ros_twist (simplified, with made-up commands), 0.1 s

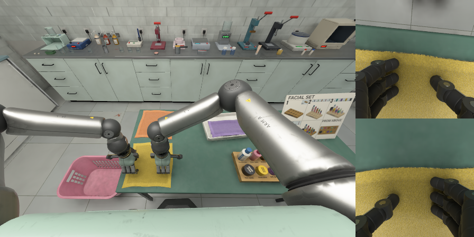R 362 67 20, -1 1 -100, -100 1 1, 45, tips 0 -32 145, 23 31 147, 0 30 147, -23 31 147. L 367 239 20, -1 0 -100, 100 -1 -1, 45, tips 0 32 145, 23 -31 147, 0 -31 147, -23 -31 147. Base. Camera 131 0 692, 64 -2 -77, -2 -100 0

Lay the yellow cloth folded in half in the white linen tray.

right_twist: {linear: {x: 0.001, y: 0.000, z: -0.006}, angular: {x: 0.00, y: 0.00, z: 0.00}}
right_gripper: {position: 0.044}
right_thumb: {thumb_x: 0.000, thumb_y: 0.015, thumb_z: -0.001}
right_index: {index_x: 0.000, index_y: -0.017, index_z: -0.002}
right_middle: {middle_x: 0.000, middle_y: -0.013, middle_z: 0.003}
right_ring: {ring_x: 0.000, ring_y: -0.017, ring_z: -0.001}
left_twist: {linear: {x: 0.000, y: 0.000, z: 0.000}, angular: {x: 0.00, y: 0.00, z: 0.00}}
left_gripper: {position: 0.044}
left_thumb: {thumb_x: 0.000, thumb_y: -0.011, thumb_z: -0.001}
left_index: {index_x: 0.000, index_y: 0.019, index_z: -0.002}
left_middle: {middle_x: 0.000, middle_y: 0.020, middle_z: -0.001}
left_ring: {ring_x: 0.000, ring_y: 0.021, ring_z: -0.002}
cmd_vel: {linear: {x: 0.000, y: 0.000}, angular: {z: 0.00}}
